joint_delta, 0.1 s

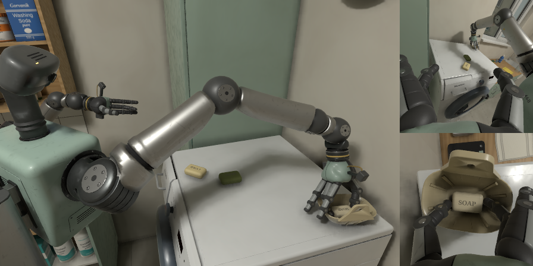R joints 126 23 135 64 0 63 0, 468 -733 25, -29 -29 -91, -71 70 0, 62, tips 0 -39 146, 23 97 134, 0 41 147, -23 102 130. L joints 30 58 0 141 -47 19 -161, 410 71 216, 23 -97 -11, -94 -25 24, 109, tips 0 65 145, 23 -103 129, 0 -62 147, -23 -103 129. Torso joints 854. Camera -184 -647 550, 76 47 -45, 51 -86 -3

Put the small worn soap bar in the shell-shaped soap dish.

R503499498499500504498505t500496500i500499500m500503500r500500500 L592439370514468361503484t500493500i500500500m500511500r500500500 T498
